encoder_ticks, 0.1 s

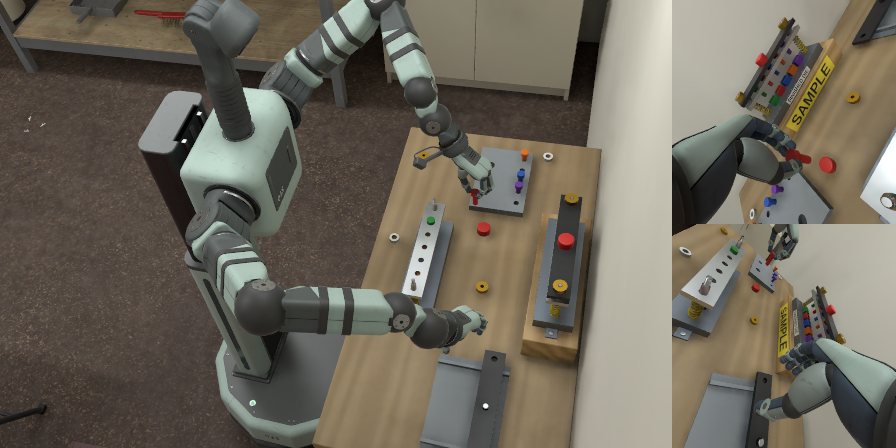R joints 126 46 41 87 28 -35 -94, 557 -245 156, -1 0 -100, 50 87 0, 58, tips 13 4 105, 17 74 105, 3 75 106, -10 75 102. L joints 131 31 47 115 42 12 -26, 524 130 154, 2 1 -100, -97 26 -2, 13, tips 13 -26 104, 20 -51 105, 5 -52 105, -8 -35 48. Torso joints 748. Base. Camera 685 -955 1461, -27 56 -78, 95 28 -13
3478,2574,2515,3034,2371,1649,979,58,13,4,105,17,74,105,3,75,106,-10,75,102,3541,2403,2578,3360,2522,2181,1752,13,13,-26,104,20,-51,105,5,-52,105,-8,-35,48,748,0,0,2048

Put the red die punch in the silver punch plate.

3479,2574,2515,3034,2371,1649,979,59,13,4,105,17,75,105,3,75,106,-10,75,102,3566,2346,2636,3431,2586,2194,1882,0,13,-32,103,20,-48,104,5,-48,104,-8,-35,48,748,0,0,2048
